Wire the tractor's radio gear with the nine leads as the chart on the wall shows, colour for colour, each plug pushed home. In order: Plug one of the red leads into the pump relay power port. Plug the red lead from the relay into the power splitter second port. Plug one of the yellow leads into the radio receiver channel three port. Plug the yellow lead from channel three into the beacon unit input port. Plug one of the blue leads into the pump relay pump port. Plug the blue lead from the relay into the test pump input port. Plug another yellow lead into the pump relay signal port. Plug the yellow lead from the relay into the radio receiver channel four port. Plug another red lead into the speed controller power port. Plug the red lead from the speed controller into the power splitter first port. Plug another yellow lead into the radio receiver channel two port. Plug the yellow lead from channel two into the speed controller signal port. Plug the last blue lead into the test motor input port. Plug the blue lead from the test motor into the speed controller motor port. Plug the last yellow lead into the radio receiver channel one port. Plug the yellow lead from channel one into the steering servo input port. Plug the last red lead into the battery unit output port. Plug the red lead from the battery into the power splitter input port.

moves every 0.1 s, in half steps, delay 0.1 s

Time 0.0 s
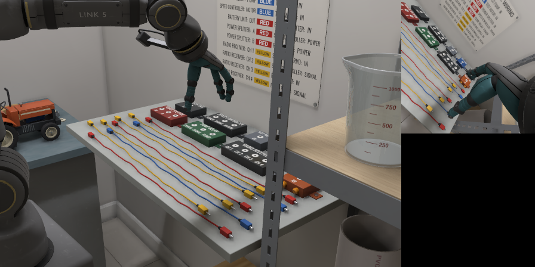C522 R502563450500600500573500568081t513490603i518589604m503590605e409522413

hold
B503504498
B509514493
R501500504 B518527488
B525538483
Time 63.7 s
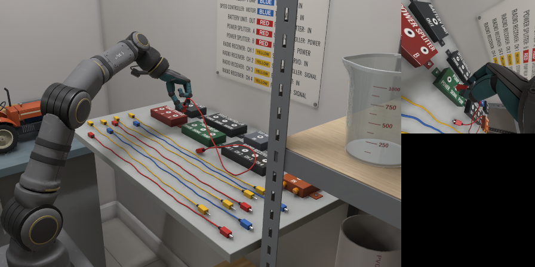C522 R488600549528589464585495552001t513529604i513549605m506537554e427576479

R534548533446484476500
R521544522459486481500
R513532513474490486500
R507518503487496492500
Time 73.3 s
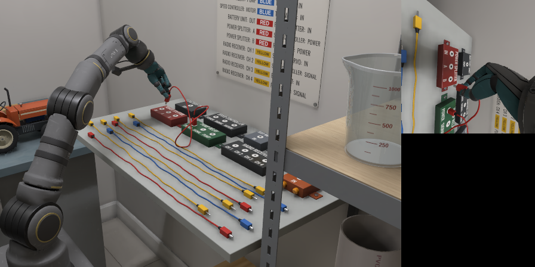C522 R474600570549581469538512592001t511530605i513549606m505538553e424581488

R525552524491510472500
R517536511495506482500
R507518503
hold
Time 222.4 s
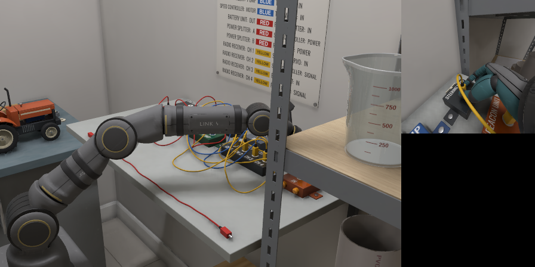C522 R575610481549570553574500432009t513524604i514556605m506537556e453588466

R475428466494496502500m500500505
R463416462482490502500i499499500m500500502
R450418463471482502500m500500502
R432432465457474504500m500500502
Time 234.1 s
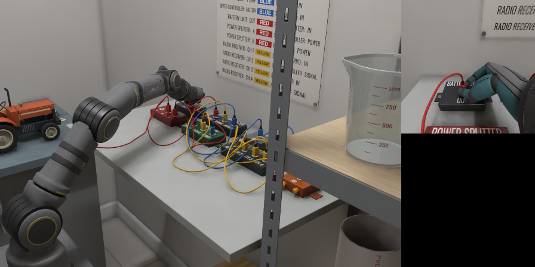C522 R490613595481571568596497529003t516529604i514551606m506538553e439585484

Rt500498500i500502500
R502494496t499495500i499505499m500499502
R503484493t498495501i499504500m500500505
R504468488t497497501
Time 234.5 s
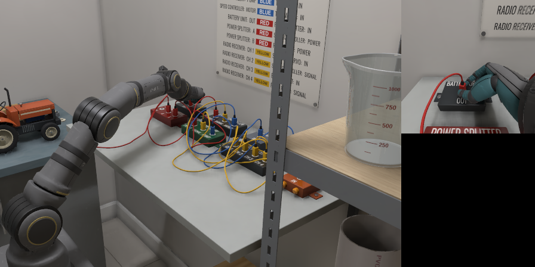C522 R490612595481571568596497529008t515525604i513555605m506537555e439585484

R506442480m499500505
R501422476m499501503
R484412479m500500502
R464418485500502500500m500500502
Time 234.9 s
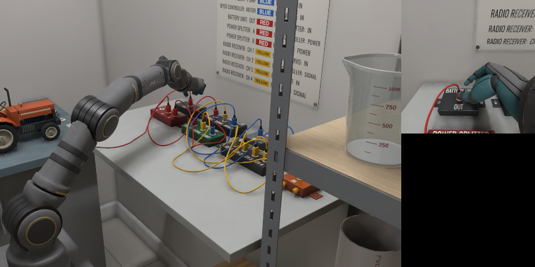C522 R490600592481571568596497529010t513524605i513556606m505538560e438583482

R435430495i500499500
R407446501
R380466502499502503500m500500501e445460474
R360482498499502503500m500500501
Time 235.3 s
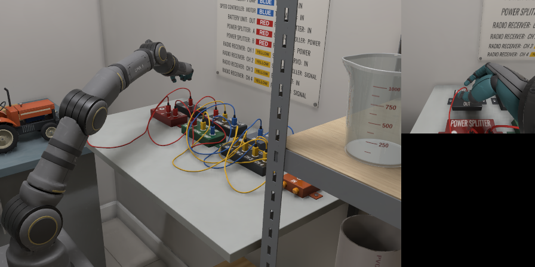C522 R476590591482570569596497528010t513524605i513555606m505537561e430578479

R350492490
R347496478498502501500m500500501
R352498460498502501500
R359500441498502501500
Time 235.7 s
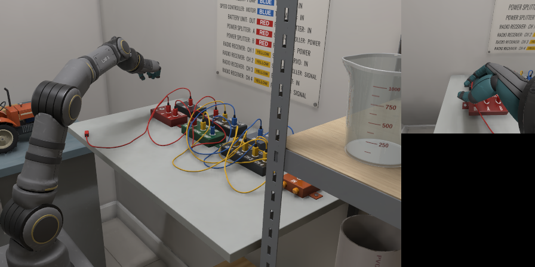C522 R450589588482570569596498527010t513524605i513555606m505537562e417570471

R371506419498502501500
R385518401499502503500
R399534385498502501500
R414554375497502502500
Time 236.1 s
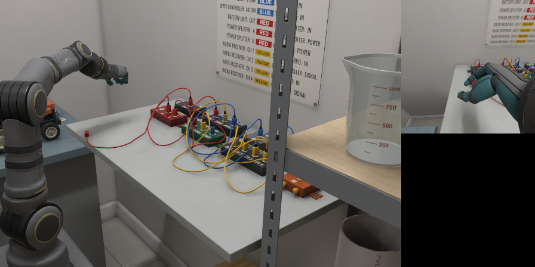C522 R428592572483570570597498525010t513524605i513555606m505537562e404566453

R427576373497502502500
R441592381497504502500
R459596400
R471592423497502502500e466526434
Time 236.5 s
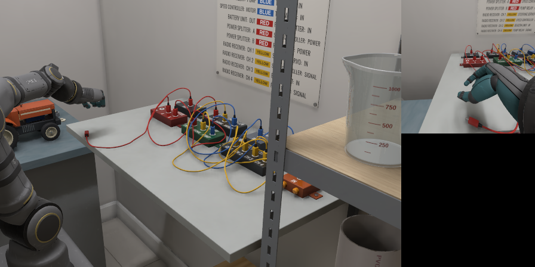C522 R417606552484570570597499524010t513524605i513555606m505537562e391570433

R484580450497502502500e489516462
R491564472e501506483
R497546488e503500498
R499528496
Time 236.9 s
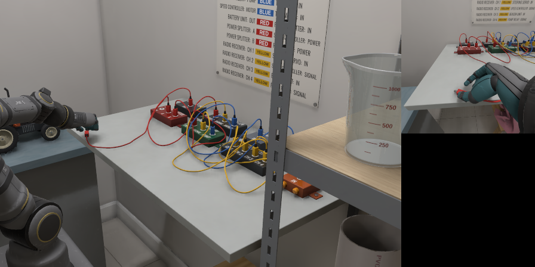C522 R415618545484571569597499523010t513524605i513555606m505537562e390572428

R502514499
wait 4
R503500501
R504500502
Rt499500499
hold
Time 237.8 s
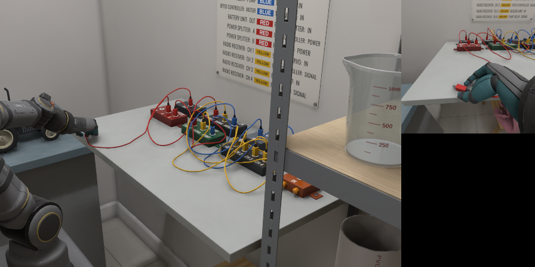C522 R415620545484571569597500523010t513523605i513555606m505537562e390572429

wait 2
R501500502t499500500i499499500
R499502503t500500501i500495500
R499502503500502500500
R501502502t501500500i501494500
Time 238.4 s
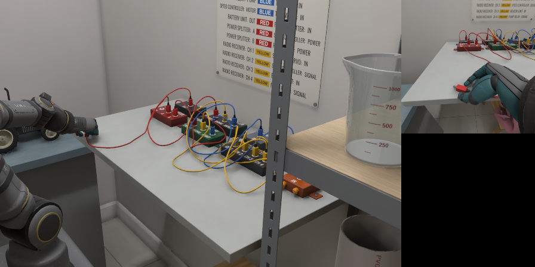C522 R415620545484571569597500522010t512522605i513552606m505537562e390571429

Ri501494500
R503500501i501494500
R503492501i500493499
R507478503497498499500t500504499i500496498
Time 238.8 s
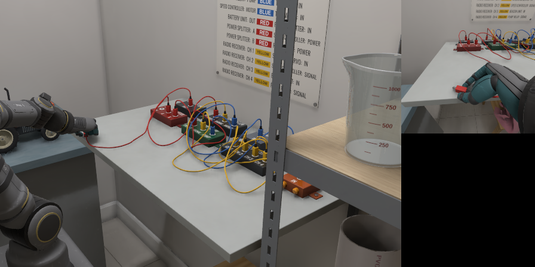C522 R415620546485571569598500522007t513522604i514546606m505537562e390571429

R514456510490492492500t501509498i501493497m500500498
R524434522482486483500t501511498i501492497m500500497
R540414539473478473500t501508499i501494498
R555402555465474465500m500500497
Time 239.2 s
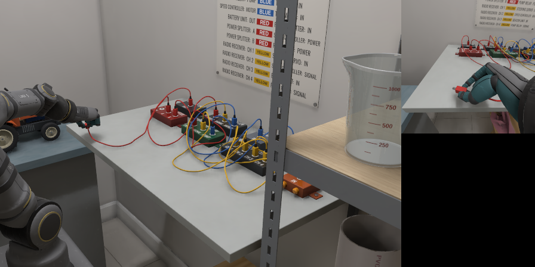C522 R418610549486578561595494529004t513524604i514545605m505537560e395569432

R569404565463472462500
R576412572462470460500i501493497m500500497
R582428575462470460500t501509498i502492497
R582442575462470460500t501511497i502490496m500500497
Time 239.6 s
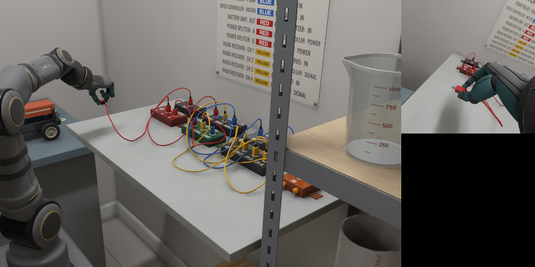C522 R430595560497592539586482548004t513524605i514544605m505537557e403566449

R582460575462470460500t501512497i502489496
R584474574462470460500t501513496i501488495m500500498
R586486573462470460500t502515495i502486494m500500498
R585494571462470460500
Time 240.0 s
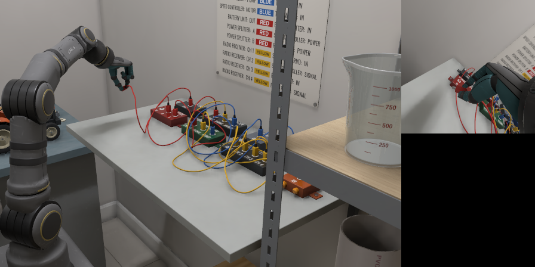C522 R445590572515597518570477567003t513525604i514544605m505537554e412569469

R582500571462470460500m500501498
R581506569462470460500
R573518560462470460500
R561532549464470459500
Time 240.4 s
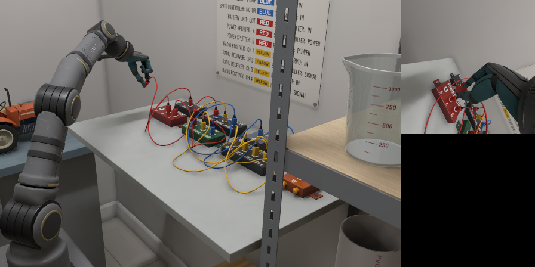C522 R459591584536593499551481584003t513525604i514544605m505538552e419580489

R542550535464470459500
R526564526463470462500
R513570513463472462500
R504566507465474465500t501512497i502488495
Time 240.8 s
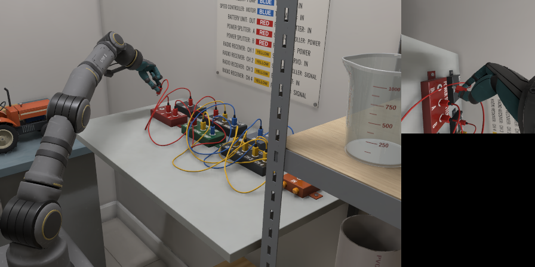C522 R465601589558581488532492594003t513525604i514544605m505538552e419585495

R500550500475480473500t501507498i501493497
R499534498485488484500t501506499i501494498m500500501
R501518497493494493500m500499501
Ri501494498
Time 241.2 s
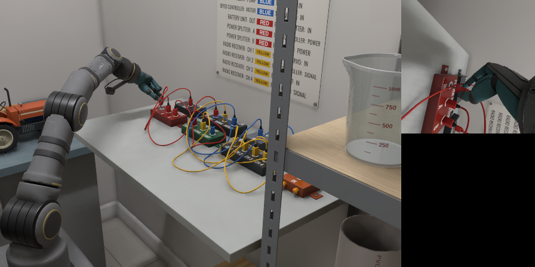C522 R466607589569571484523500597004t513524605i514545605m505538553e418583493

R502500499
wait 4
R501498497
hold
hold
hold
R500500500501500490500t500508498i501492497m500500501
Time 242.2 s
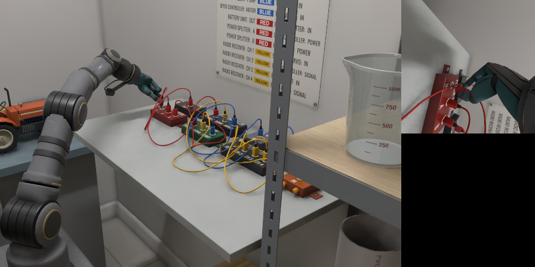C522 R466608589569571484522500597004t513524605i514545605m505537553e418583493

R499502503502500477500t501512496i502489495
R496504505502500470500t501514496i502488495m500501500
R496506505502500470500i502488495
R498506504503500479500m500500499
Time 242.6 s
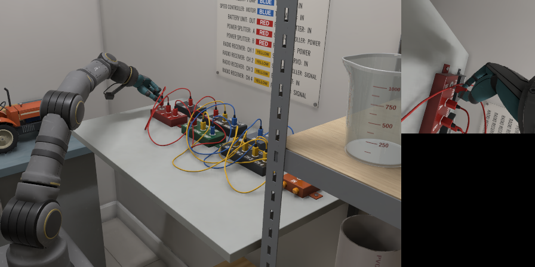C522 R465608590577562485522496597004t512525604i514544605m505538554e415582493

R498506501
R502508499
R502510499
R502508499
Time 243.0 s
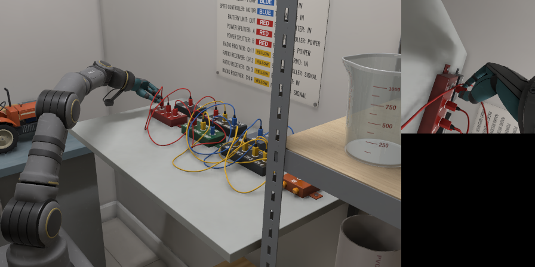C522 R465609590581556486522493597003t512525604i514545605m505538553e414582493

Rt502514496i503486495
Rt502517495i503483493
Rt503519494i503480491
Rt504521492i499477488
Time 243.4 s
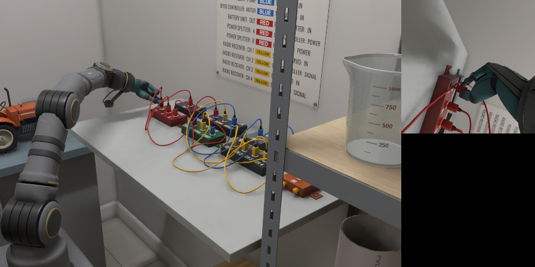C522 R465610590581556486522493597001t511527604i518545606m505538553e414582493

Rt505523491i503474487
Rt506525489i506474485
Rt505520493i504480490m500500499
Ri504479490
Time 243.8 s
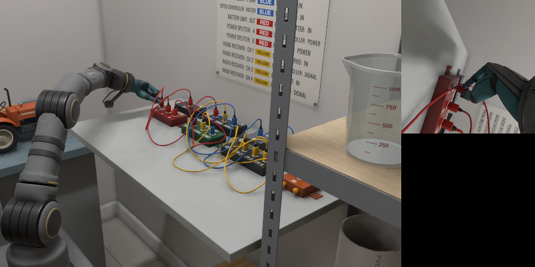C522 R465610590581557486522493597000t509528604i514542605m505538553e414582493

R503496498
R503494498
R503490498
R501488497t506520493i504480490
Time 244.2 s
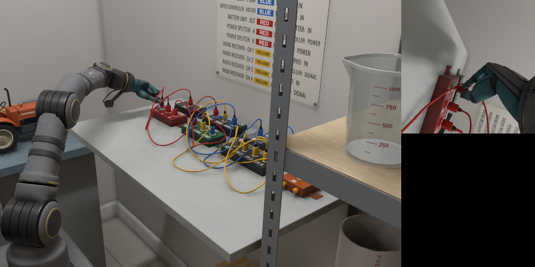C522 R465610590581557485522494597000t508527604i514542605m505538552e414582493

R499488498t506515496i502486494
R500492500t506510498i501491496
R502496499t507510498m500500501
Ri501491496
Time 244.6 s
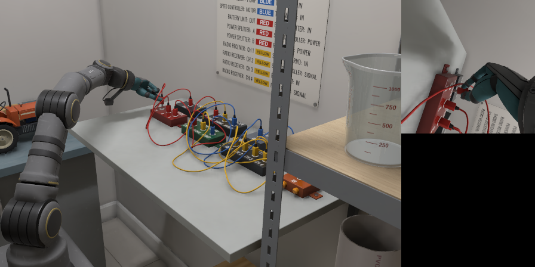C522 R465608590581556486522494597002t507526604i514543605m505538552e414582493

hold
hold
hold
hold
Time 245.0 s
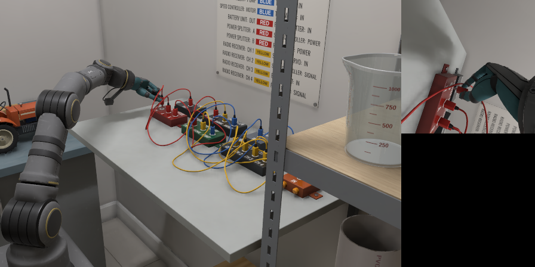C522 R465608590581556486522494597003t509525605i515544606m505538553e414582493

R500502500504500499500
R499506498509500499500t504514496i501486495m500500501
R499508498509500499500t504516496i502484494
R501508497m500501500
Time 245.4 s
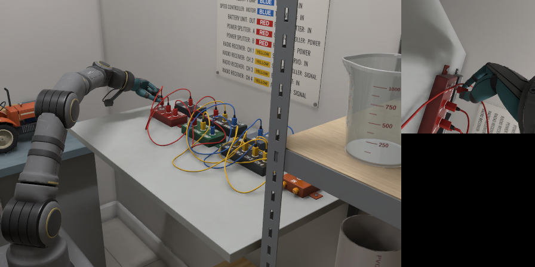C522 R465609590582557488522490597003t509525605i514544606m505538554e414581492

R503508498m500500499
R503510498t505517495
hold
Rt505521493i503483492
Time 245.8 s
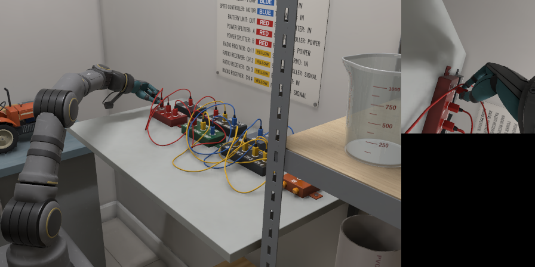C522 R465610590582556488522489597003t509524605i514543605m505538553e413581491

Rt505523492i504480490
Rt506526491i505478489
Rt506527490i505475487
Rt507529488i506473485
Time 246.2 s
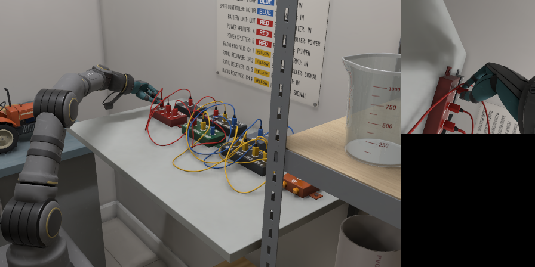C522 R465610590582556488522489597002t508526605i514544606m505538553e413581492

R503504498t507530487i506471483
R503506498
R502510496
R504514495
